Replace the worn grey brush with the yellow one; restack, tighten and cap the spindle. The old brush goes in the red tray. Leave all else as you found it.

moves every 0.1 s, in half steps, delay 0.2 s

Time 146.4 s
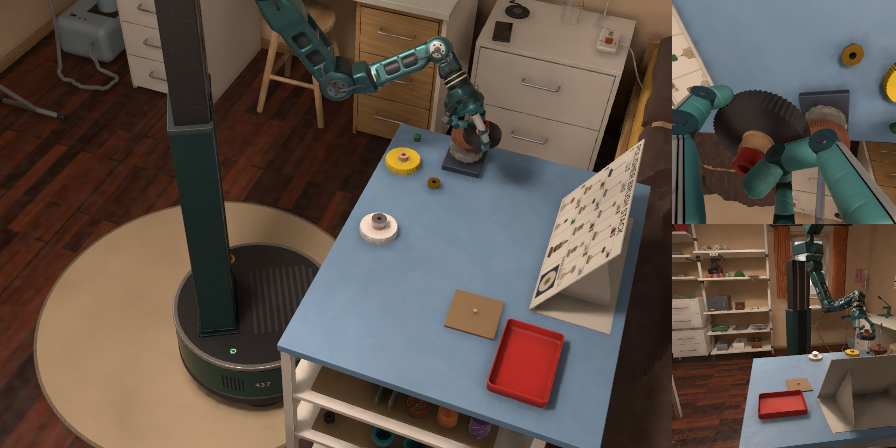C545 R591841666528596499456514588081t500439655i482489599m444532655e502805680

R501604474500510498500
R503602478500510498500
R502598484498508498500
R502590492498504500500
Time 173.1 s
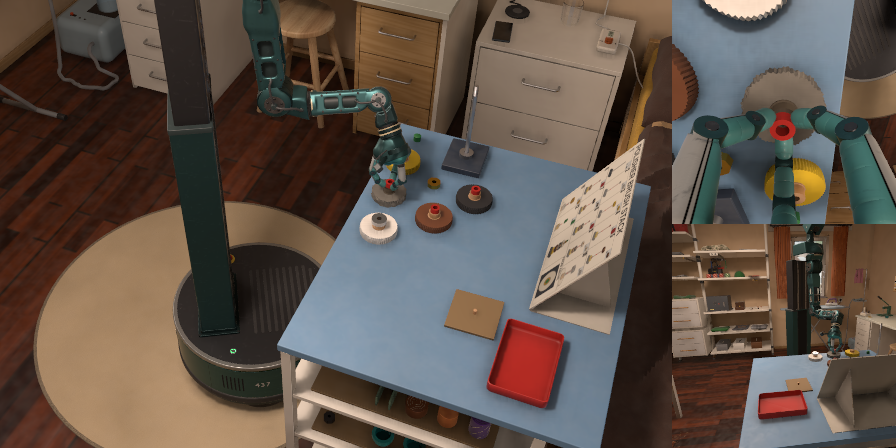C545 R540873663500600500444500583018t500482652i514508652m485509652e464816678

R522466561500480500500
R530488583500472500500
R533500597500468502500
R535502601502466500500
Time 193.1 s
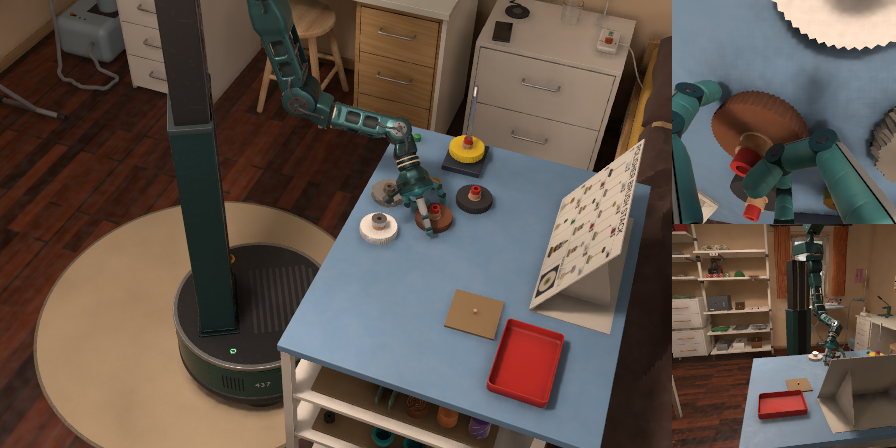C545 R562884642527596491483514598095t500429652i481489599m435537653e481814675

Rt500508501m511494502
Rt500515502m514492502
Rt500514502m514492502
Rt500511501m513493501
Rt500512501m514492501
Rt500514501
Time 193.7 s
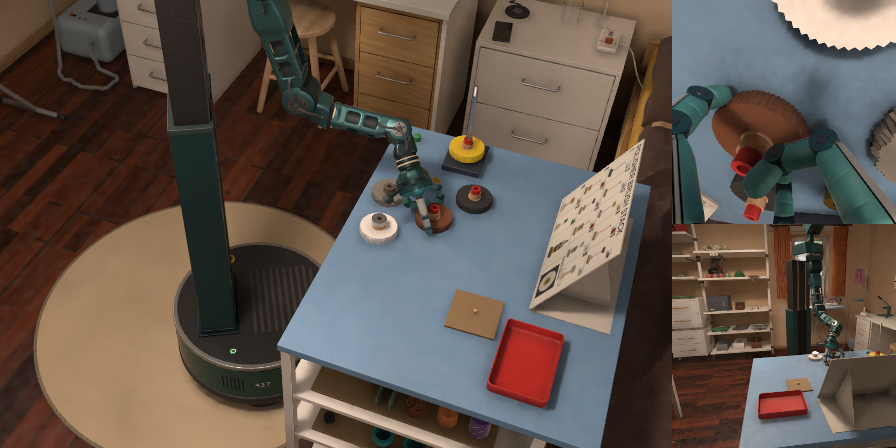C545 R562884642527596491483514598082t500438654i481489599m444533654e481814675

Rt500514501
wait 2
R500484500
R500462500
R504436504
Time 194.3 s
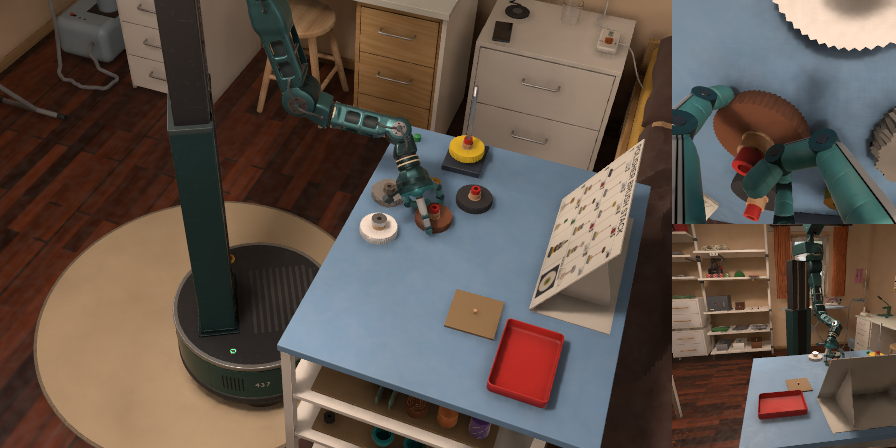C545 R562884642527596490483515598081t500440655i481489599m444532654e481814675

R506418510500498498500
R511410522500492498500
R517410535500488500500
R525410547500486500500
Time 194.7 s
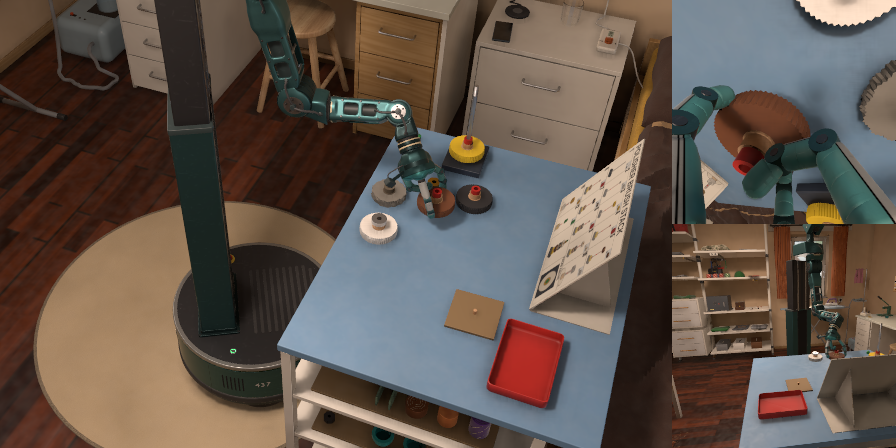C545 R563866644528595491481515597081t500440655i481489599m443533654e478814676

R528412553500484500500
R528414555500482500500
R526414555500482500500
R526412555502484500500
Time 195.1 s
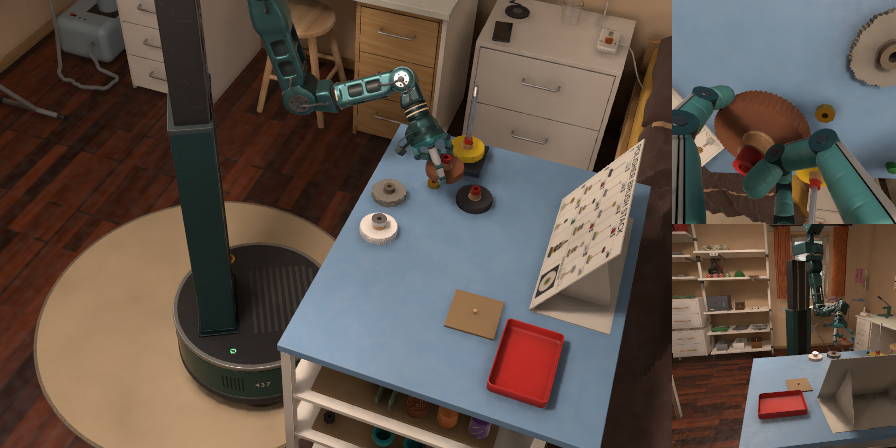C545 R568846655529595494470515594081t500440655i481489599m443533654e482813677

R526412555502484500500
R528414555500482500500
R528416557500482500500
R530428561500484500500
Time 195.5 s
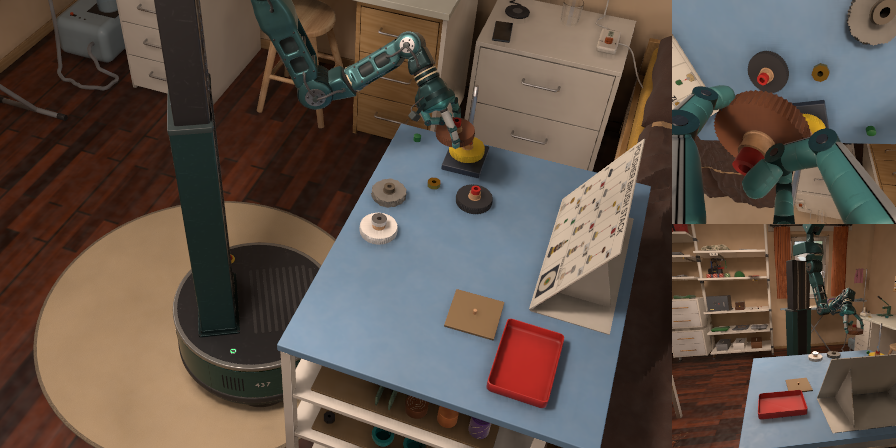C545 R574827667530595498458515589081t500440655i481489599m443533654e493810680

R534442567500484500500
R536460575502484500500
R538474577502484498500
R538484575500486498500
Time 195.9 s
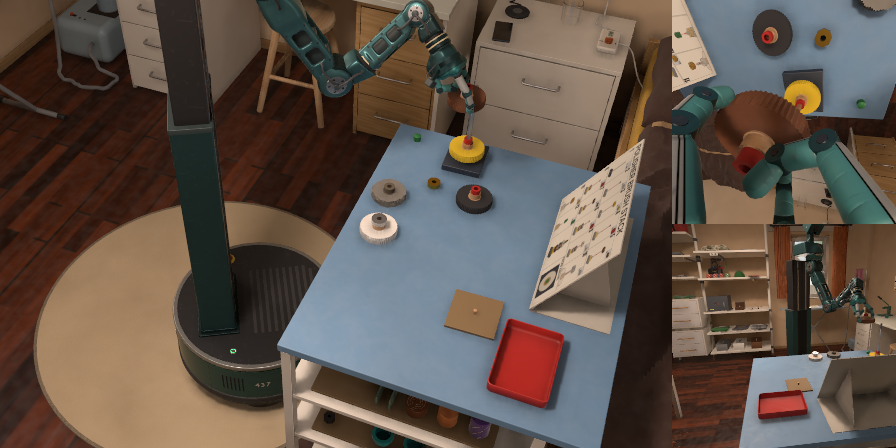C545 R581813682530595502447515584081t500440655i481489599m443533654e504804686

R534492571500488500500
R526510557500490500500
R519528539502492498500
R509534518
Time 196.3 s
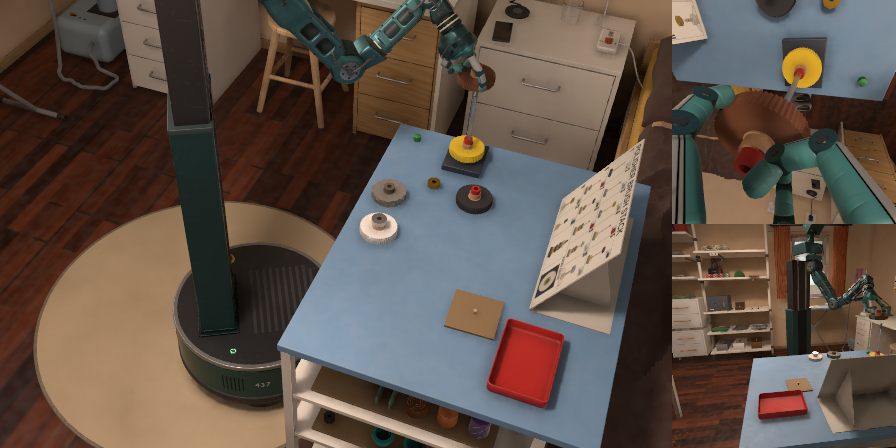C545 R588811696530595504440515579081t500440655i481489599m443533654e508800692

R502530504
R498520500
hold
hold
